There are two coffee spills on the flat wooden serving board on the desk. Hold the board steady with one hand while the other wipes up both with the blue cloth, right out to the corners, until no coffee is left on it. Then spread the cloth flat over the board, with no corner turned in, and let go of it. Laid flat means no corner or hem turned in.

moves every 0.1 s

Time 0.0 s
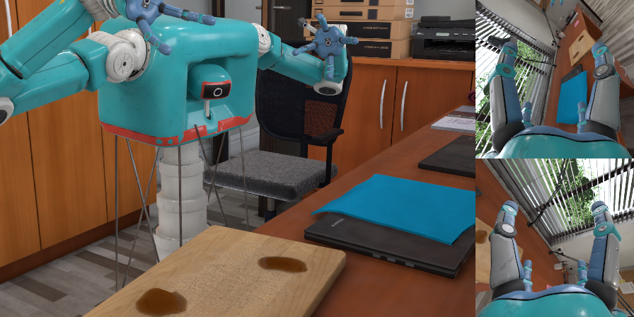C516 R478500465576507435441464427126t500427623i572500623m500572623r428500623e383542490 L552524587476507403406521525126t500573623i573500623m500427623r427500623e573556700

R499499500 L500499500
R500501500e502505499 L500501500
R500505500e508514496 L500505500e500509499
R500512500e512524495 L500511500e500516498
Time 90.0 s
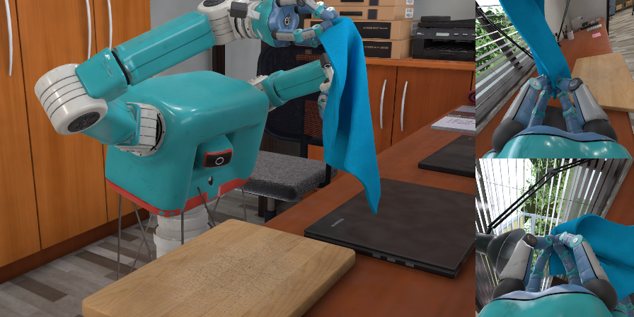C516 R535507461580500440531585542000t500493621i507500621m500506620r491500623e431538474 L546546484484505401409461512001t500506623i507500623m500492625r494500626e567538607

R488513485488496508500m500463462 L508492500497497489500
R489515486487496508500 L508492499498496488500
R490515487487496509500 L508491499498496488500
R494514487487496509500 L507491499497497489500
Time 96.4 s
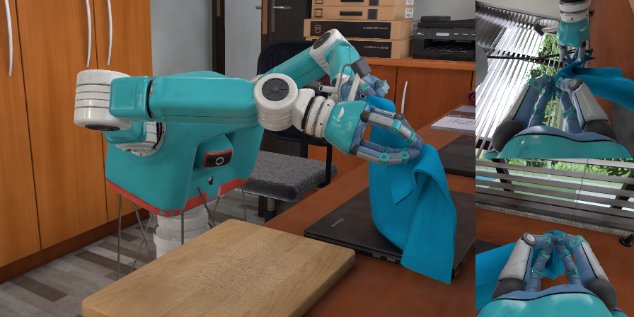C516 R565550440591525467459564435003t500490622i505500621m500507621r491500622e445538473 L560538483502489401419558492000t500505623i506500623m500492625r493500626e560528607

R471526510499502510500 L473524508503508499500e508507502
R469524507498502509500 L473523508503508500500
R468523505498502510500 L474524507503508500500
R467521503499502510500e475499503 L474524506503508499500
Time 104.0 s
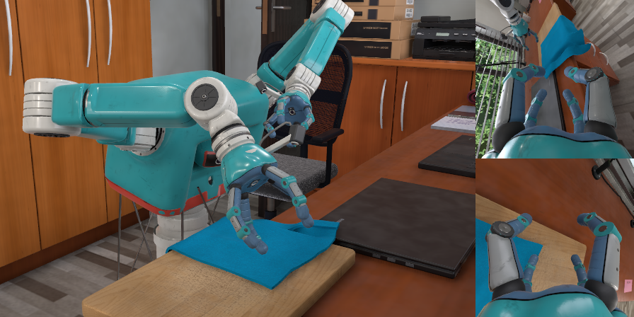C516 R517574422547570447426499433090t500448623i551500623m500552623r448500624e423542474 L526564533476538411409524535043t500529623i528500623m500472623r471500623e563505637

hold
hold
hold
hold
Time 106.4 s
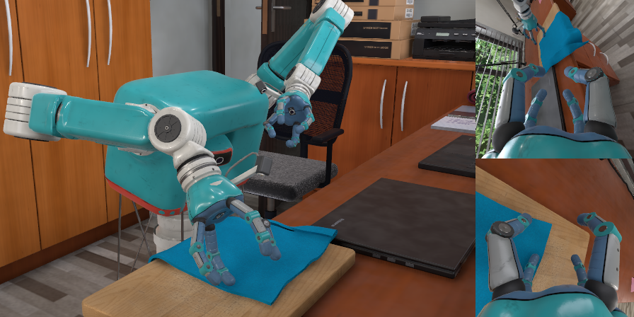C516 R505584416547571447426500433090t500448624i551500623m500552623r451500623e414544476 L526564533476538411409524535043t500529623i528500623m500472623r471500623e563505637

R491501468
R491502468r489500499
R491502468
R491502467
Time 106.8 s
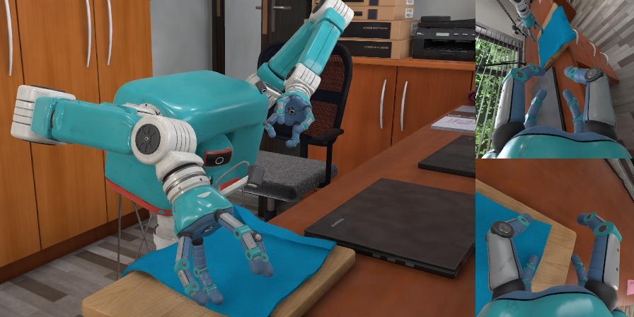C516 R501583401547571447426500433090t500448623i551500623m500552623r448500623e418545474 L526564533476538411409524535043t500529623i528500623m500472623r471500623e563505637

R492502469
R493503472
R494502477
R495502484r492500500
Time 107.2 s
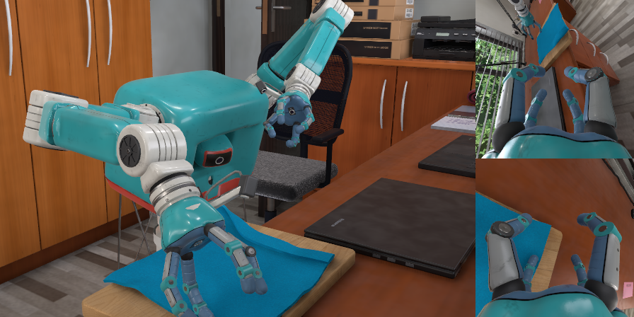C516 R499583391547571447426500433090t500448623i551500623m500552623r447500623e424547472 L526564533476538411409524535043t500529623i528500623m500472623r471500623e563505637

R497502491
hold
hold
R499503498r493500500
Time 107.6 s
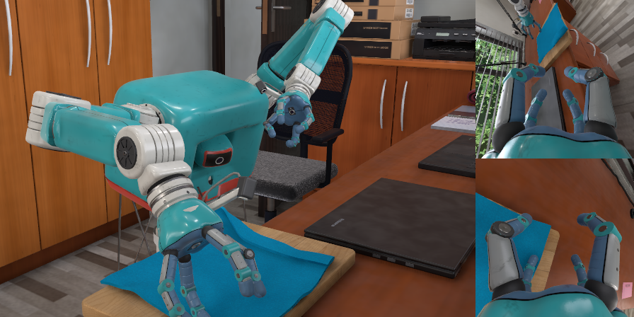C516 R499583390547571447426499433090t500448623i551500623m500552623r447500623e425547472 L526564533476538411409524535043t500529623i528500623m500472623r471500623e563505637

hold
hold
Rr494500500
R499496501
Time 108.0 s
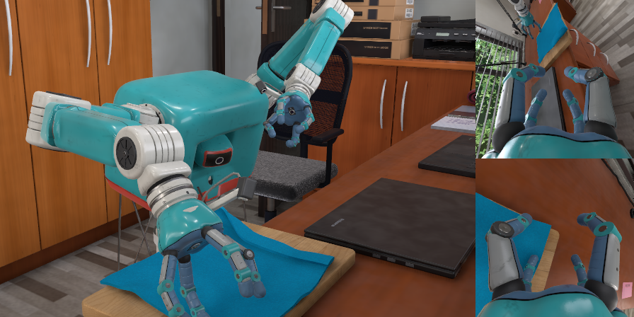C516 R499583389547571447426499433090t500448623i551500623m500552623r448500623e425547472 L526564533476538411409524535043t500529623i528500623m500472623r471500623e563505637

R499489505499498500500
R498483514499496500500
R497481529499494500500r499500500
R496486541500494499500r505500500
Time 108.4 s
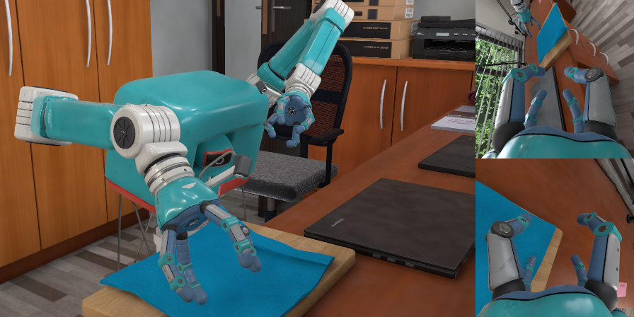C516 R498577398550570449430498429090t500448623i551500623m500552623r442500623e420545474 L526564533476538411409524535043t500529623i528500623m500472623r471500623e563505637

R496492546500494499500
R496497548500493500500r505500500
R496499548501493500500
R496500548501493500500
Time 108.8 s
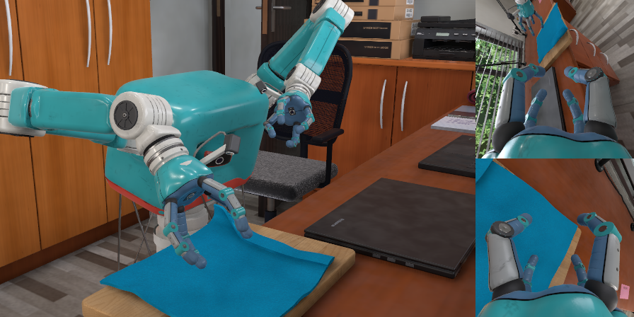C516 R496577419555570455437499422090t500448623i551500623m500552623r448500623e406543480 L526564533476538411409524535043t500529623i528500623m500472623r471500623e563505637

R496500548501493500500
R497500548501493500500
R498501547500493500500
R501505546500493500500
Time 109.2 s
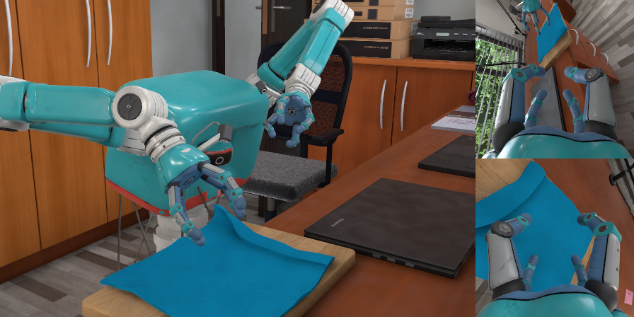C516 R495577437559570460444499417090t500448623i551500623m500552623r448500623e396542486 L526564533476538411409524535043t500529623i528500623m500472623r471500623e563505637

R507511545501493500500e491503506
R510514539501494500500
R510512529500495500500
R508508521
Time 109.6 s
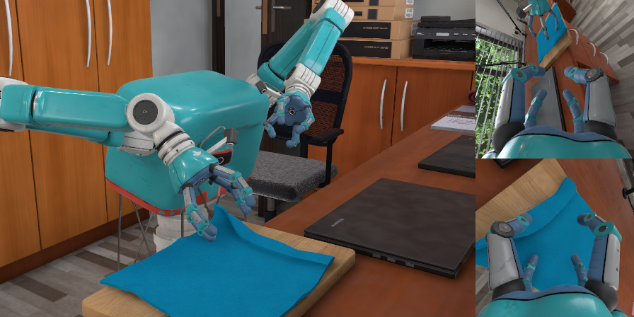C516 R498583454562570465452499413090t500448623i551500623m500552623r448500623e394543488 L526564533476538411409524535043t500529623i528500623m500472623r471500623e563505637

R507503515
R508501514501499500500
R510500518
R513500521r497500500
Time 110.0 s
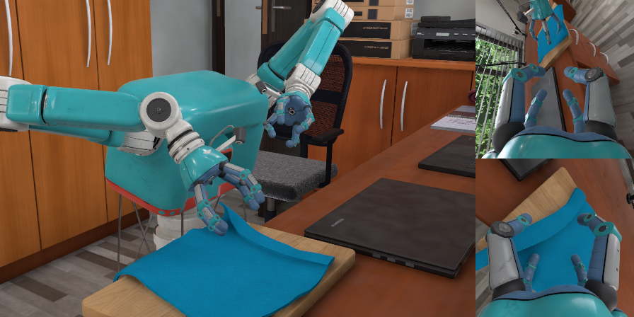C516 R502584462562571466453499412090t500448623i551500623m500552623r451500623e396542487 L526564533476538411409524535043t500529623i528500623m500472623r471500623e563505637

R517500520r496500500
R519500513r495500500
R522500502
R523500493r494500500
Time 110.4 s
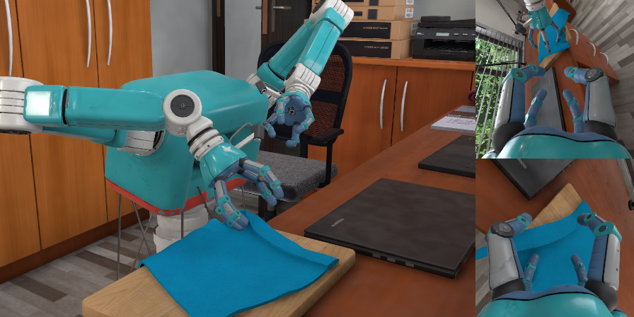C516 R511584466562571466453500412090t500448624i551500623m500552623r451500623e404542481 L526564533476538411409524535043t500529623i528500623m500472623r471500623e563505637

R523500487r494500500
R521500484r494500500
R521500483r494500500
R521500482r494500500
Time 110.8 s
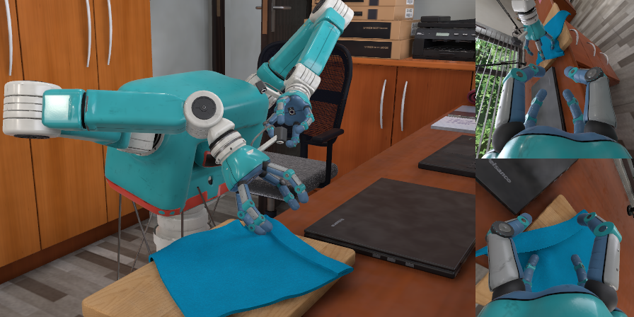C516 R520584460562571467453500412090t500448623i551500623m500552623r449500623e413543477 L526564533476538411409524535043t500529623i528500623m500472623r471500623e563505637

R520501482
R519501481
R519501481e520500494
R520501481
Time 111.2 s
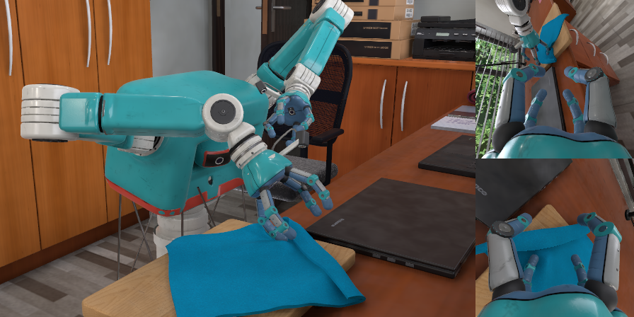C516 R529583453562571467453500412090t500448623i551500623m500552623r448500623e422544473 L526564533476538411409524535043t500529623i528500623m500472623r471500623e563505637

R521500482
R521501482r495500500
R521501483
R521501483
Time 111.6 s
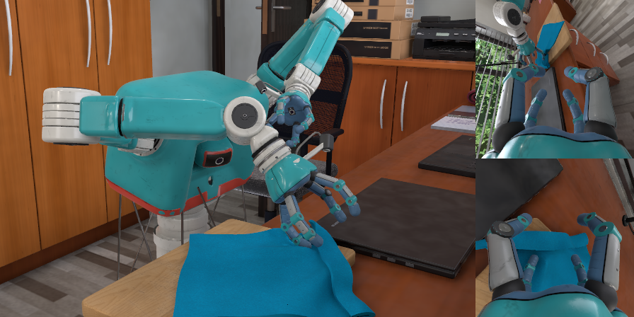C516 R538583447562571467453500412090t500448623i551500623m500552623r448500623e431545471 L526564533476538411409524535043t500529623i528500623m500472623r471500623e563505637

R521501483
R519501485
R515501488
R509501491
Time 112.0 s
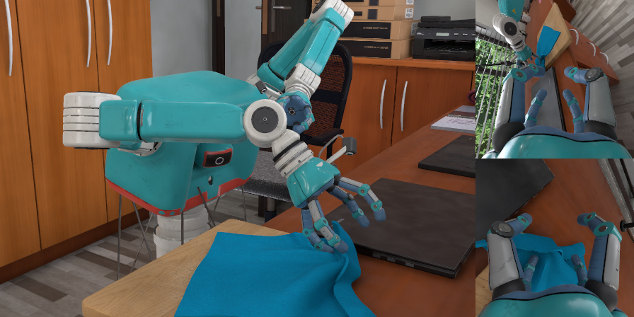C516 R545583442562571467453500412090t500448623i551500623m500552623r448500623e440546470 L526564533476538411409524535043t500529623i528500623m500472623r471500623e563505637

R504501495
hold
Rr496500501
hold
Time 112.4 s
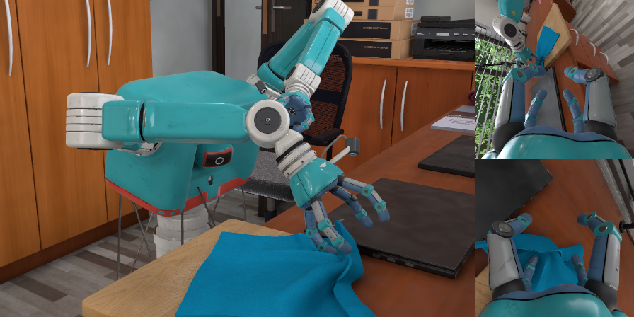C516 R546583441562571467453500412090t500448623i551500623m500552623r447500623e441546470 L526564533476538411409524535043t500529623i528500623m500472623r471500623e563505637

Rr497500501
Rr497500500
hold
hold
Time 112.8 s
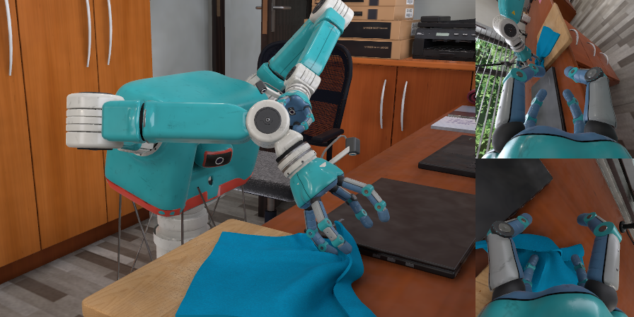C516 R546583441562571467453500412090t500448623i551500623m500552623r448500624e441546470 L526564533476538411409524535043t500529623i528500623m500472623r471500623e563505637

hold
hold
R497501500
R493501504
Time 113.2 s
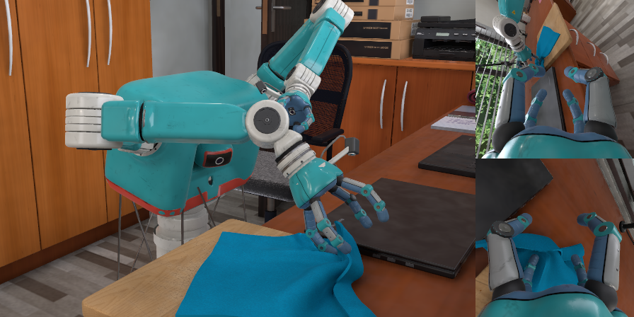C516 R546583441562571466453500412090t500448623i551500623m500552623r449500624e441546470 L526564533476538411409524535043t500529623i528500623m500472623r471500623e563505637

R487501508
R482501512r495500499
R479501515r494500499
R477501517
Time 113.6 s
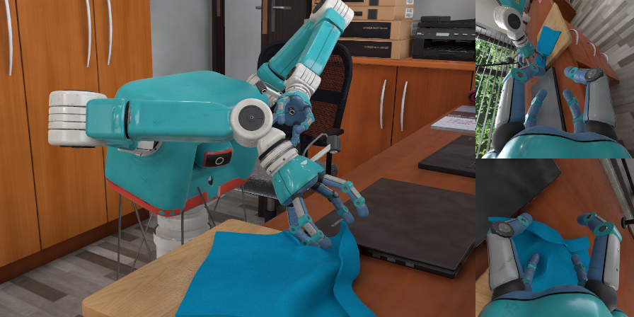C516 R539584447563570466453500412090t500448624i551500623m500552623r451500623e434546471 L526564533476538411409524535043t500529623i528500623m500472623r471500623e563505637

R475500517r492500499
R474501517r491500499
R474501516
R474501515r490500499
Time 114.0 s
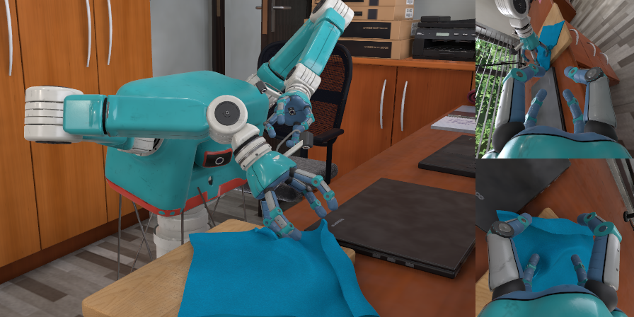C516 R528584454563570466453499412090t500448624i551500623m500552623r451500623e423544473 L526564533476538411409524535043t500529623i528500623m500472623r471500623e563505637

R473501514
R472501512r489500499
R471501510
R470501508r488500499
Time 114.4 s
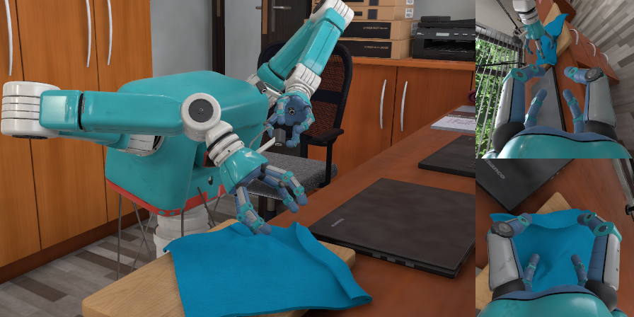C516 R517584459563570466453500412090t500448624i551500623m500552623r451500623e412543477 L526564533476538411409524535043t500529623i528500623m500472623r471500623e563505637

R469501506
R470501503r487500499
R473501501r487500499
R477501500r486500499
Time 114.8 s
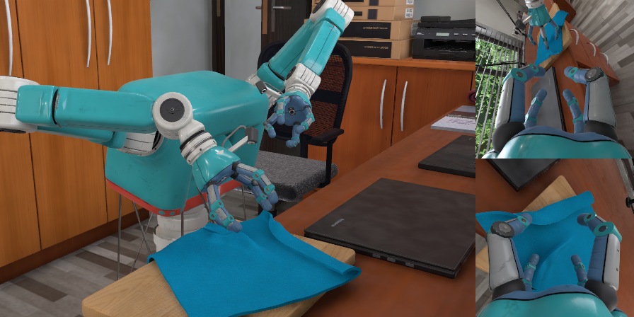C516 R506584460563570466453500412090t500448624i551500623m500552623r450500623e401542483 L526564533476538411409524535043t500529623i528500623m500472623r471500623e563505637

R483501499
R489501499
R494502499r486500498
hold
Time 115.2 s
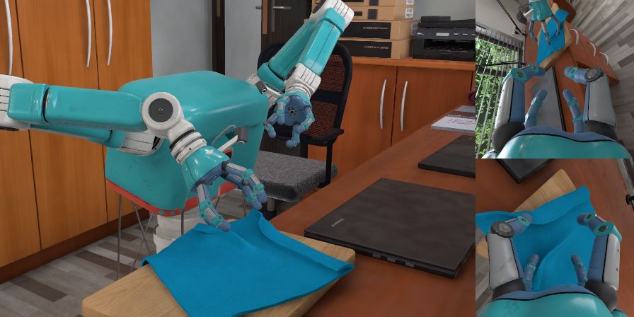C516 R502584460563570467453500412090t500448623i551500623m500552623r449500623e397542486 L526564533476538411409524535043t500529623i528500623m500472623r471500623e563505637

hold
R498492500
R499485498r485500498
R505482491
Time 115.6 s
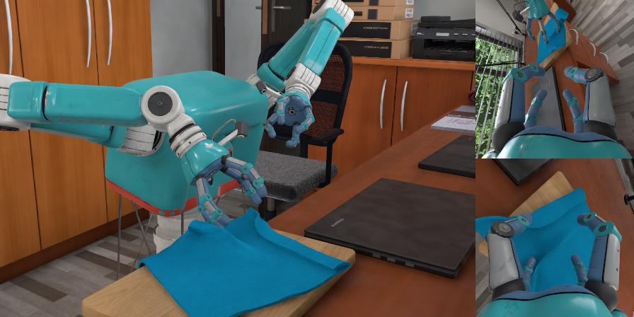C516 R502580460562571467453500412090t500448623i551500623m500552623r438500622e397542486 L526564533476538411409524535043t500529623i528500623m500472623r471500623e563505637

R512484484r502500500
R518492477r510500502
R521500473r511500502
R520504474r508500501
